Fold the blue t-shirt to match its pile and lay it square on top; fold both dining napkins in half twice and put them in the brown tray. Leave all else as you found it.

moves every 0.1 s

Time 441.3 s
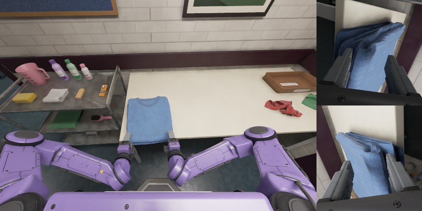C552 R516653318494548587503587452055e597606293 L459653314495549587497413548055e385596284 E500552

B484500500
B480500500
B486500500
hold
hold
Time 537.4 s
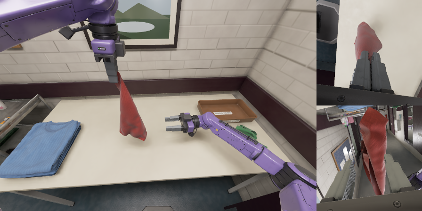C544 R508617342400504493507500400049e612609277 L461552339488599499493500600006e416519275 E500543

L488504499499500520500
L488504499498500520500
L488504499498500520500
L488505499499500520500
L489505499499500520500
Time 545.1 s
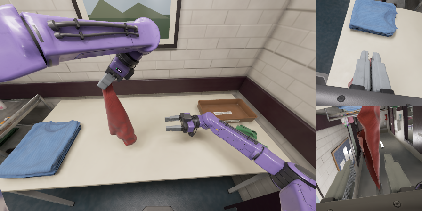C544 R508617342400504493507500400048e612609277 L449557338426567495493500600006e438515274 E500543

R477499505
R470498506
R468499507500500500500
R468498507
R468498507 L500500499
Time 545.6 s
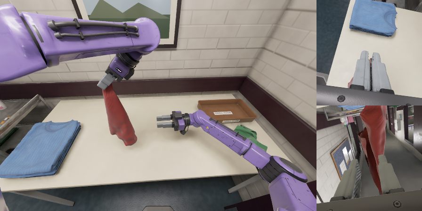C544 R497616344400503493507500400031e604610284 L449557338426567495493500600006e439515274 E500543

R469498507e478505515
R469498507e477505514
R469498507
R471498507
R480499504
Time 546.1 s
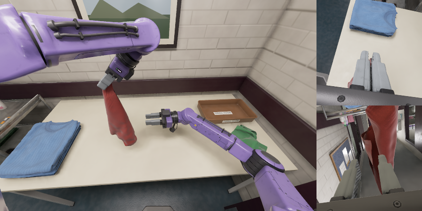C544 R481615348400503493507500400031e594612291 L449557338426567495493500600006e438515274 E500543

L500500500
hold
hold
hold
hold
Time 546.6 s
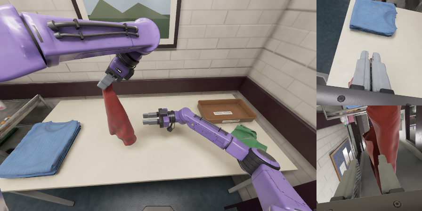C544 R479615349400504493507500400031e592612292 L449557338426567495493500600006e438515274 E500543

R487501499500500500495
R474502498
R466502497
R468503497
R474502498
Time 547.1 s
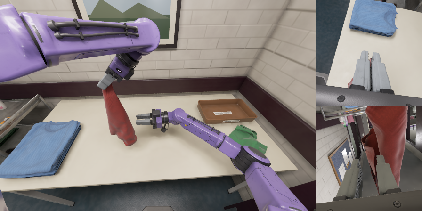C544 R469616348400503493507500400026e586612295 L449557338426567495493500600006e438515274 E500543

R479501498
R482500498
R483500498
R483500498
R483500498
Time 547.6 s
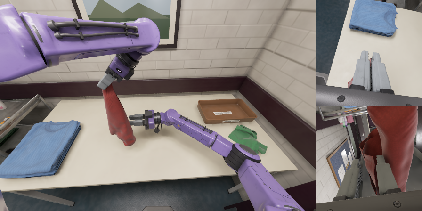C544 R460616347400503493507500400026e579612297 L449557338426567495493500600006e438515274 E500543

R488500499
hold
hold
R501500500
hold
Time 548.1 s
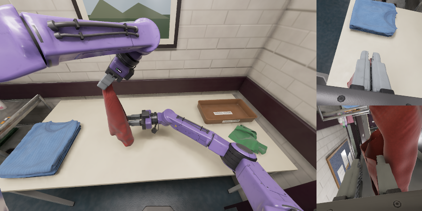C544 R457616347400504493507500400026e577612298 L449557338426567495493500600006e438515274 E500543

hold
hold
hold
R500500500500500500473
hold
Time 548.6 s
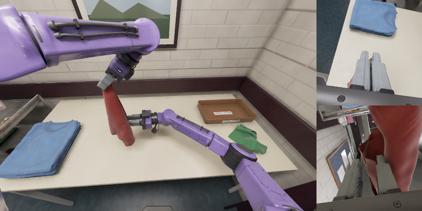C544 R457616347400504493507500400016e577612298 L449557338426567495493500600006e438515274 E500543

hold
hold
hold
hold
hold
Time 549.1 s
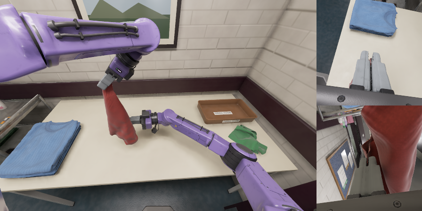C544 R457616347400504493507500400002e577612298 L449557338426567495493500600006e438515274 E500543

hold
hold
hold
R513497499501500494500e514491501 L501504499501500495500
R526494498501500489500 L502508498501500490500
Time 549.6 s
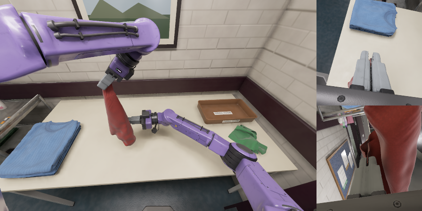C544 R458616347400505493507500400002e578612298 L449557338427568495493500600006e438515274 E500543

R535491498501500485500 L502511496501500486500
R536491497501499483500 L502512495501500485500
R536490497501499482500 L502513495501500484500
R535489496501499482500 L502513495501500484500
R534489495501500482500 L502513495501500485500
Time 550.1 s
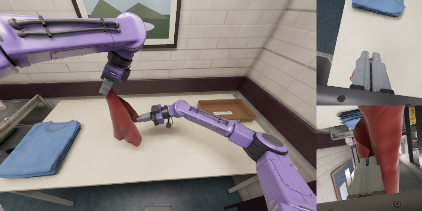C544 R474612345405531494507500400002e594594299 L450563336445583496493500600006e425516275 E500543

R533488493501500481500 L502514495501500486500
R533487492501500480500 L503514494501500487500
R532487491501499480500e514463494 L502514493501500488500e473511501
R530487491501499480500 L502514492500500488500e473511501
R529487490501500480500 L502515492500500488500e473512500
